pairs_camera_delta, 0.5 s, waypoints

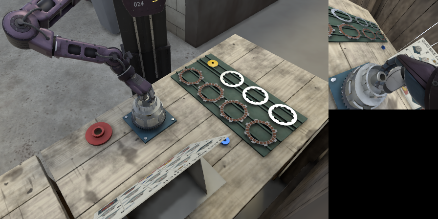R -73 -45 873, 6 62 78, 89 32 -32, 23, tips 14 22 104, 21 56 105, 5 57 105, -8 36 47, -18 35 43. Base. Camera 792, -5 -62 -78

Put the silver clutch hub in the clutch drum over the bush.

position x=+1 y=+8 z=+10 grip=-15 thumb thumb_x=+1 thumb_y=+27 thumb_z=-10 index index_x=-2 index_y=-14 index_z=-5 middle middle_x=-1 middle_y=-14 middle_z=-6 ring ring_x=+0 ring_y=+0 ring_z=+0 little little_x=+0 little_y=-1 little_z=+0 | base forward=+0 left=+0 turn_left=+0.0
